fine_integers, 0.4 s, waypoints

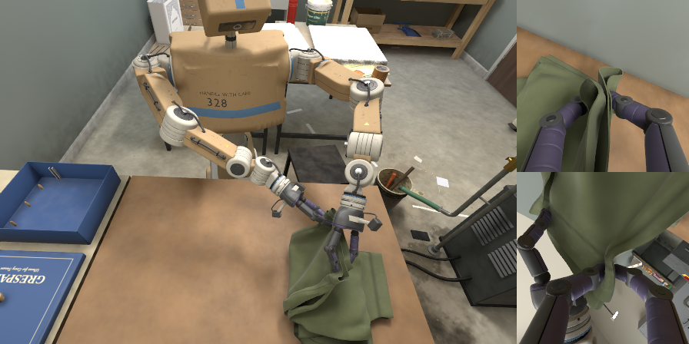R 589 205 1014, 72 67 -20, -61 47 -63, 0, tips 0 -1 146, 0 16 145. L 713 192 1014, 73 -34 -60, -2 -88 47, 1, tips 0 10 144, 0 -7 143. Base. Camera 907 -65 1630, -64 14 -75, 16 99 4
58898,20503,101422,-11741,13208,339,7,0,-109,14567,0,1558,14506,71303,19174,101419,24502,2396,10650,63,0,1008,14431,0,-715,14333,0,0,0

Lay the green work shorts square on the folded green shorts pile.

58798,20565,97610,-11755,13202,375,0,0,2511,12766,0,-2022,12487,71371,19046,97549,24511,2383,10656,0,0,-1314,13073,0,2365,12334,12,7,0
